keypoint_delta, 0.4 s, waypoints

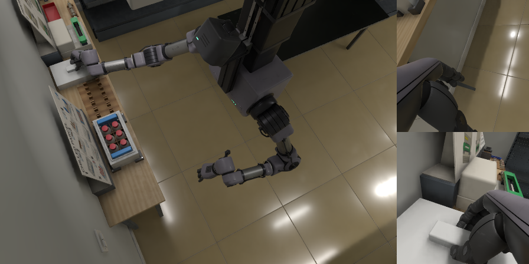R -580 1443 951, -38 91 -17, -44 -1 90, 26, tips 15 25 124, 22 67 125, 5 67 125, -11 40 63, -27 37 57. L 181 1497 371, 32 94 -9, 93 -33 -18, 96, tips 15 12 123, 26 -105 124, 5 -106 125, -16 -106 122, -40 -102 103. Base. Camera 2369, 7 93 37, 100 -7 0

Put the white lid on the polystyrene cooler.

R522451487491499513504499487t502520494i499489497m500490496r500501495l500500497 L500500499500500502501500503t500500500i500500500m500500500 B500500500
